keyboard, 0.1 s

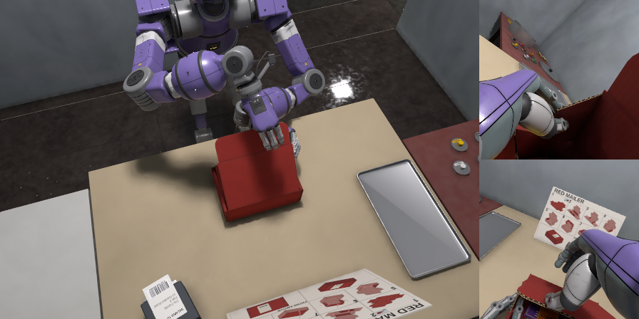R 80 822 576, 27 96 1, 28 -7 -96, 45, tips 15 17 124, 21 77 126, 4 77 125, -13 78 122. L 139 970 595, 20 9 -98, -98 5 -19, 0, tips 16 -39 124, 22 -52 125, 4 -52 125, -11 -48 120. Base. Camera 1889, -2 86 52, 100 2 0

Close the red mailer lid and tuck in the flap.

R> a4 f9 w3
